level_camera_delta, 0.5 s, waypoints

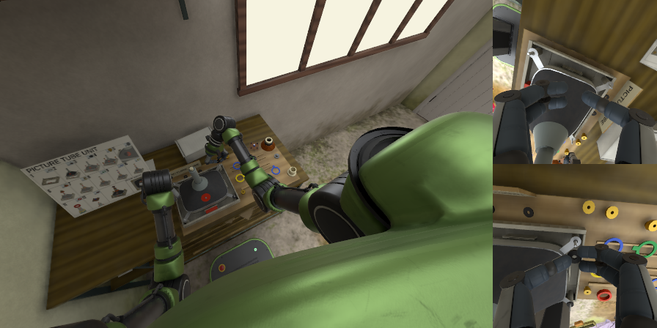R -149 731 465, 0 100 0, 80 0 59, 8, tips 0 -13 129, 12 12 131, -12 12 131. L -325 688 270, 0 100 0, -71 0 71, 19, tips 0 18 130, 12 -18 131, -12 -17 130. Base. Camera 1640, 0 85 52, 100 0 0

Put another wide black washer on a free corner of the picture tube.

R502526502501501500492t500502499i500498499m500498500 L500500500500501499501t500501500i500500500m500500500 B500500500
